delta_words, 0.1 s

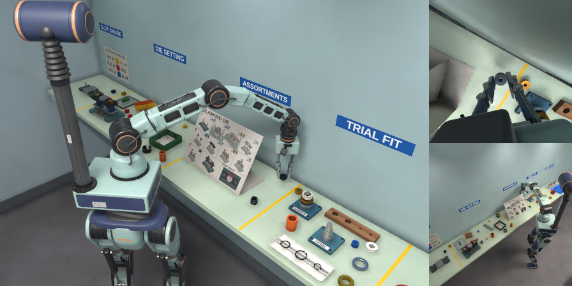R 308 1024 1366, 0 100 0, 100 0 -7, 31. Base. Camera 1089, 0 53 85, 100 0 0

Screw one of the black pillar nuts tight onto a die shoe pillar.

R up 56 tipaway 0 close 31 B500500500
